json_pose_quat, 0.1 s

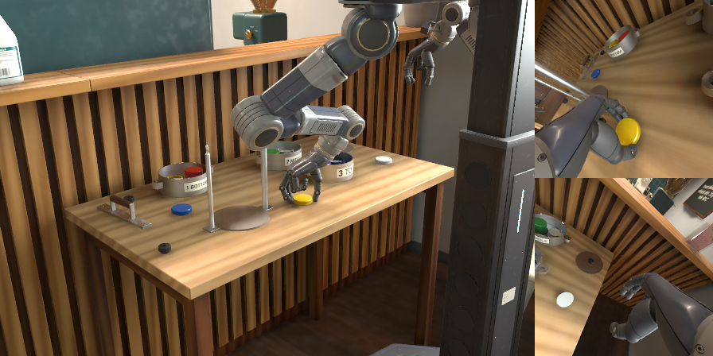R 401 -319 255, 0 0 -100, 100 0 0, 53, tips 15 13 124, 24 81 125, 6 81 125, -10 40 66, -22 39 59. L 319 203 17, 0 0 -100, -60 -80 0, 48, tips 15 -13 124, 24 -77 125, 6 -77 125, -10 -40 64, -22 -39 58. Base. Camera -787 1049 579, 78 -52 -34, -56 -83 -2
{"right": {"position": [0.401, -0.319, 0.255], "rotation": [0.001, -0.707, -0.707, 0.001], "gripper": 0.053, "thumb": [0.015, 0.013, 0.124], "index": [0.024, 0.081, 0.125], "middle": [0.006, 0.081, 0.125], "ring": [-0.010, 0.040, 0.066], "little": [-0.022, 0.039, 0.059]}, "left": {"position": [0.319, 0.203, 0.017], "rotation": [0.000, -0.949, 0.316, 0.001], "gripper": 0.048, "thumb": [0.015, -0.013, 0.124], "index": [0.024, -0.077, 0.125], "middle": [0.006, -0.077, 0.125], "ring": [-0.010, -0.040, 0.064], "little": [-0.022, -0.039, 0.058]}, "base": [0.000, 0.000, 0.000]}

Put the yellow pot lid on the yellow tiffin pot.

{"right": {"middle": [0.006, 0.080, 0.125]}, "left": {"position": [0.319, 0.204, 0.023], "gripper": 0.033, "thumb": [0.016, -0.027, 0.123], "index": [0.023, -0.069, 0.124], "middle": [0.006, -0.069, 0.123], "ring": [-0.010, -0.040, 0.061], "little": [-0.021, -0.039, 0.057]}}
